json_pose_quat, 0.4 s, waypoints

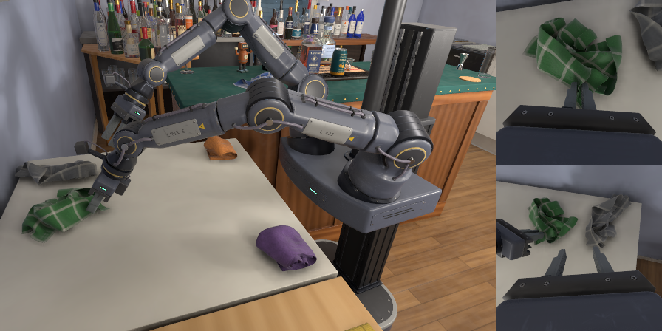R 691 -232 901, 62 16 -77, 24 -97 0, 51. L 756 -71 797, 51 -20 -84, -37 -93 0, 9. Base. Camera 685 681 1301, -37 -79 -49, -91 40 4
{"right": {"position": [0.691, -0.232, 0.901], "rotation": [0.042, -0.933, -0.115, -0.339], "gripper": 0.051}, "left": {"position": [0.756, -0.071, 0.797], "rotation": [0.053, 0.941, -0.181, 0.282], "gripper": 0.009}, "base": [0.000, 0.000, 0.000]}

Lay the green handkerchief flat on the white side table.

{"left": {"position": [0.706, -0.037, 0.857], "rotation": [0.051, 0.949, -0.192, 0.246], "gripper": 0.007}}
